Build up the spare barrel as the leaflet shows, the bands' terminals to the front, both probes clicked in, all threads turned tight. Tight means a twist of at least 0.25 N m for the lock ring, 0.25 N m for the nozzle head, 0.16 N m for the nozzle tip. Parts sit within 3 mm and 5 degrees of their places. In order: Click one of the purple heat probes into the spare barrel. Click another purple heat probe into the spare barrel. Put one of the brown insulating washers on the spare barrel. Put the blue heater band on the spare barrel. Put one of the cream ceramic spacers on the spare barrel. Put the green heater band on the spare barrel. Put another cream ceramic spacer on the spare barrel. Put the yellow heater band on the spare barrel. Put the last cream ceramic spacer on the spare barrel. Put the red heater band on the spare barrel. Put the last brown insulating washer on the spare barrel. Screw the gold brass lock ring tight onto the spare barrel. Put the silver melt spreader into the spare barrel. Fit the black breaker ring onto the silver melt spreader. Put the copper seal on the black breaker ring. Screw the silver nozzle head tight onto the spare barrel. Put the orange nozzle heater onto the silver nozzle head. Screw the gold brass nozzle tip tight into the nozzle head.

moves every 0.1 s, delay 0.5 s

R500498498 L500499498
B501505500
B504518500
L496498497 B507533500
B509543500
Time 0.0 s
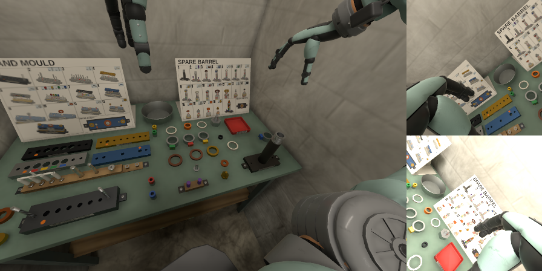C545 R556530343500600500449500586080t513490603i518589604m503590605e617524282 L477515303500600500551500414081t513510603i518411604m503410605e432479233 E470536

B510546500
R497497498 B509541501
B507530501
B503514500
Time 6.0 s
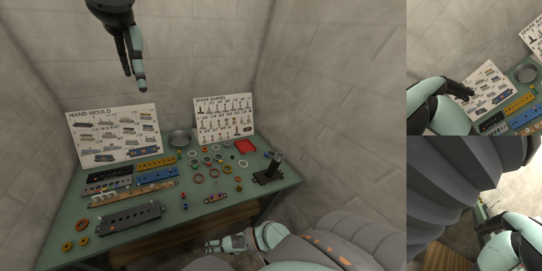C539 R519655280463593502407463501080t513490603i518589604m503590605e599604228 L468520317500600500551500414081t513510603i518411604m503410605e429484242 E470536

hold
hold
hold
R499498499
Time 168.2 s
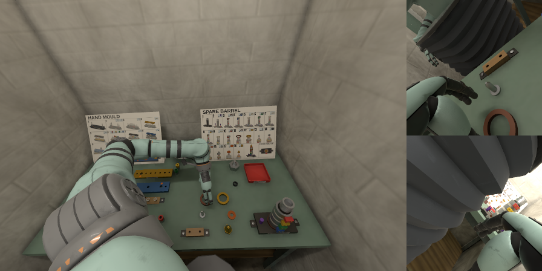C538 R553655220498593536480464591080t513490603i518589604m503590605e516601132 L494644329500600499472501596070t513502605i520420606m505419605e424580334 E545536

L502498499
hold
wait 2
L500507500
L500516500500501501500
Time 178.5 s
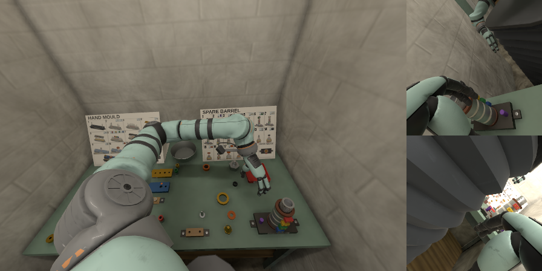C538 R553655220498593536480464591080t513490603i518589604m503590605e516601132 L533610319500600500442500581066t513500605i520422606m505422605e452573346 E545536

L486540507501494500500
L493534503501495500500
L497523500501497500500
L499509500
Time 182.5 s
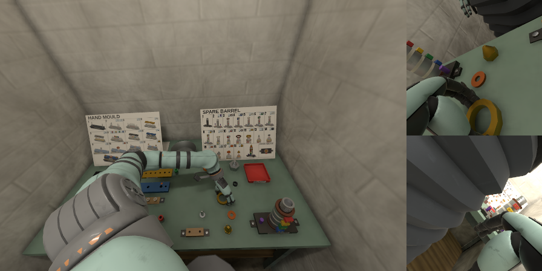C538 R553655220498593536480464591080t513490603i518589604m503590605e516601132 L513655329500600500429500570050t513493605i520431605m506431605e431592332 E545536

L501491499
L501477499
L504464498500499500500
L510453494499496500500
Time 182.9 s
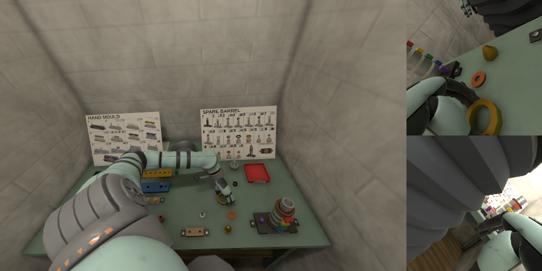C538 R553655220498593536480464591080t513490603i518589604m503590605e516601132 L513655329500600500429500570049t513493604i520431605m506431605e431592332 E545536

L517449491500493500500
L523451487500491500500
L529455485499489500500
L533458482499486500500
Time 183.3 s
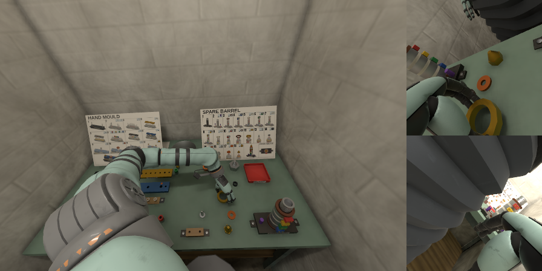C538 R553655220498593536480464591080t513490603i518589604m503590605e516601132 L514648329500600500429500570049t513493604i520431605m506431605e431590333 E545536

L537462480500484500500
L539466479500483500500e537498510
L540471479499482500500
L540476478499481499500
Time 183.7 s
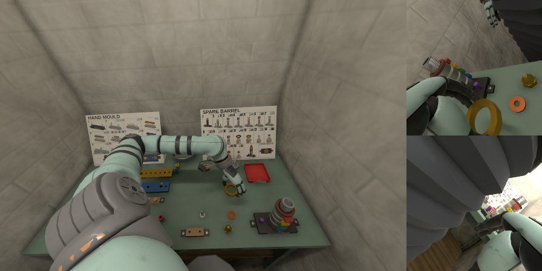C538 R553655220498593536480464591080t513490603i518589604m503590605e516601132 L522627325500600500421499561049t513493604i520431605m506431605e433580338 E545536

L539481478500481499500
L538486479500481499500
L533495482500481499500t502482498
L525507485500483500500
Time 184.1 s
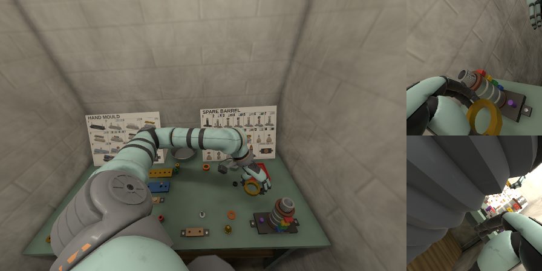C538 R553655220498593536480464591080t513490603i518589604m503590605e516601132 L539612317499600500408499540049t513493604i521431605m506431605e446576344 E545536

L515509490500488499500
L506504496
hold
hold
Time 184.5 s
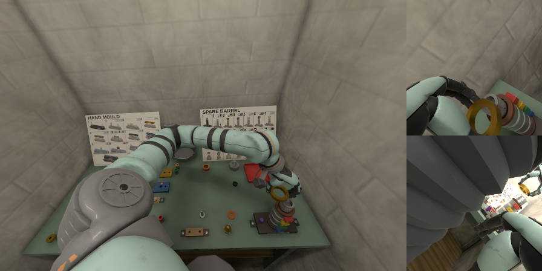C538 R553655220498593536480464591080t513490603i518589604m503590605e515601132 L556605308499600500401500512049t513493604i521431605m506431605e467575345 E545536

hold
hold
L499499500
L498500500
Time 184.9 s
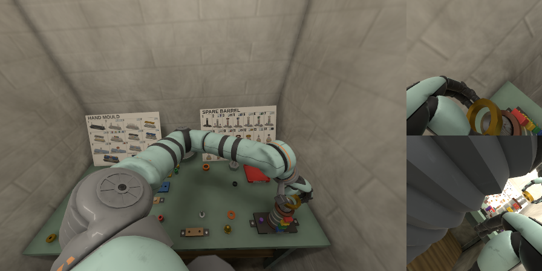C538 R553655220498593536480464591080t513490603i518589604m503590605e515601132 L562608304500600499400500498049t514493604i521431605m506431605e476577343 E545536

hold
hold
hold
L500501499501500501500
L500505499
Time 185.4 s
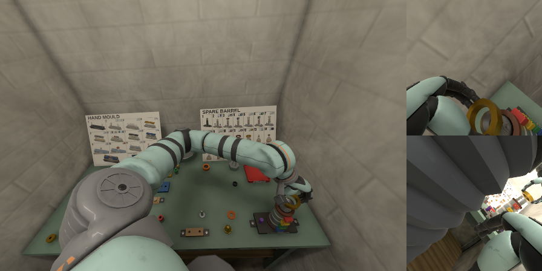C538 R553655220498593536480464591080t513490603i518589604m503590605e515601132 L562609305500600499400500498049t514493604i521431605m506431605e476578343 E545536

L499505499
L499504499
L499502499501500500500
hold
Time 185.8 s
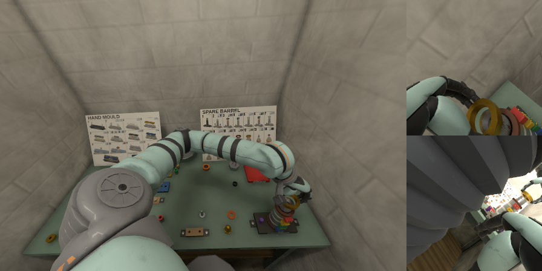C538 R553655220498593536480464591080t513490603i518589604m503590605e515601132 L562609305500600500400500498049t514493604i521431605m506431605e476578343 E545536

hold
hold
hold
hold
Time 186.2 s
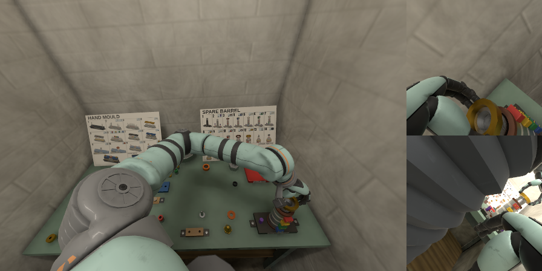C538 R553655220498593536480464591080t513490603i518589604m503590605e515601132 L562612304499600500400499498049t514493604i521431605m506431605e476579342 E545536

L499497499
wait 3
L500504500
L500509499
L499511499
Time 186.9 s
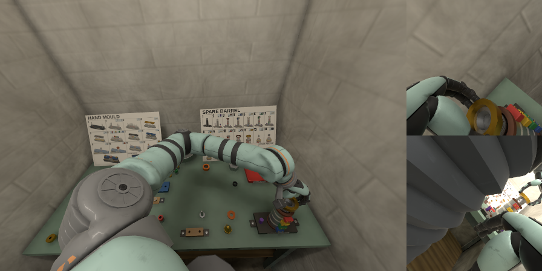C538 R553655220498593536480464591080t513490603i518589604m503590605e515601132 L561612304499600501400499498049t514493604i521431605m506431605e476579342 E545536

L499511500t500482498
hold
L499500499
hold
hold
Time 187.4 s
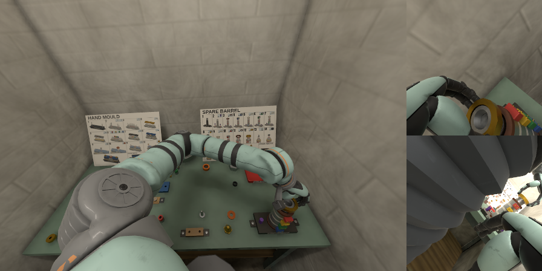C538 R553655220498593536480464591080t513490603i518589604m503590605e515601132 L562614304499600501400499498049t514493604i521431605m506431605e476581342 E545536

L499499499500523500500e495498502
L499498499499546501500
L498498499499554500500e504492502
L499498499499551499500
